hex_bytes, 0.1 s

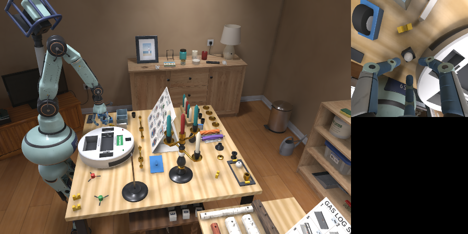R -497 989 1487, -1 100 -1, 22 -1 -97, 45, tips 0 -31 147, 27 15 147, -26 15 147. Base. Camera 1080, 1 53 85, 100 -2 0

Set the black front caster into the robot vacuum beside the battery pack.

7FB7FE8257FA80A7F2AD7800800800800800800800800800800800800
